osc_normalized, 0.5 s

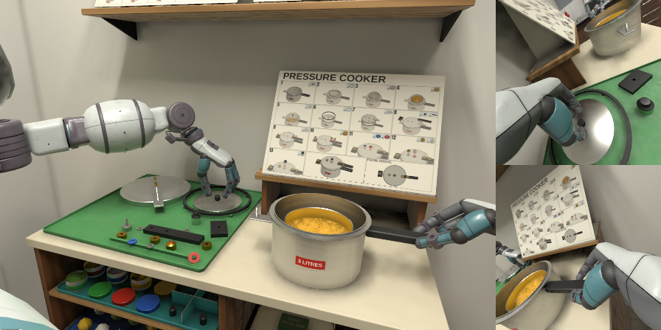R 827 -321 109, -21 80 -57, 97 25 -1, 11, tips 22 37 153, 23 81 154, 9 55 78. L 885 256 43, 0 0 -100, -49 87 0, 32, tips 21 -32 153, 30 -84 155, 6 -84 154. Base. Camera 137 -352 455, 79 52 -32, 56 -83 1

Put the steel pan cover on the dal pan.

[0.000, 0.000, 0.000, 0.000, 0.000, 0.000, 1.00, 0.000, 0.000, 0.000, 0.000, 0.000, 0.000, 0.000, 0.000, 0.000, -0.002, 0.001, -0.061, 0.000, 0.000, 0.000, 0.45, 0.000, 0.000, 0.000, 0.000, 0.000, 0.000, 0.000, 0.000, 0.000, 0.000, 0.000, 0.000]
